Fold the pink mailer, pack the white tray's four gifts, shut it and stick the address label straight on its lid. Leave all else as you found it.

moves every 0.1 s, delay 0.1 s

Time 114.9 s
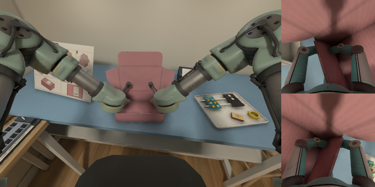C541 R526614366509570571599486501006t500489631i508509632m494508630e568521318 L469615366492570571599513498004t500514631i506495632m495496633e427522319 E500541

Re469499503 L504511499507498499500e535497504
R498511499506501500500 Le533501505
R498511499 Lt500499500
L504510500
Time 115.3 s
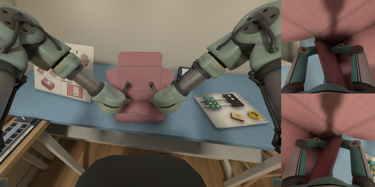C541 R526614366507569572599489501006t500489631i508509632m494508630e563518317 L469614366493569572599511499004t500514631i506494633m494495633e431518318 E500541

hold
R498510499507500498500 L504510500507499503500
hold
hold
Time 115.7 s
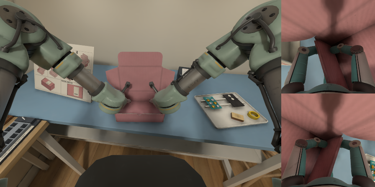C541 R526614366507569572599489501006t500489631i508509632m493508631e563517317 L469615366493569572599511499004t500514631i506494633m494495633e432517318 E500541

Rt500502499i498494498
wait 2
R499510500505502501500t500506497i493491494m506492495 L502509501504500500500t500495497i489508492m510508491
R499509501503503503500t500511492i486487486m512488488 L501508502501501498500t500489493i482512484m517512483e493513504
R500509501501504504500t500515488i481484480m517486482e508516506 L501507502499500497500t500486490i478515478m522515477e485514503
R500508501499503504500e514517505 L500506502498500496500i478515477e481515503
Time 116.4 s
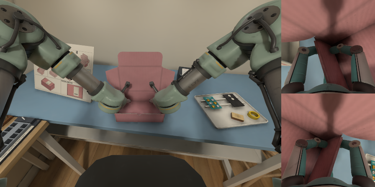C541 R526615366507570571600491500005t500490631i507509631m494508630e564518317 L469615366495571571600509498003t500513631i506494632m495495633e430517318 E500541

R500508501498502504500m517485482e518517504 L501506502497500495500t500486490m522515477e479515502
R500508501497501505500e519516503 L501506502496500494500e478515501
R500509501497500504500i482485482e517516503 L501507502496501495500e480515501
R500509501497500503500e516517503 L501507502496501496500e482515501
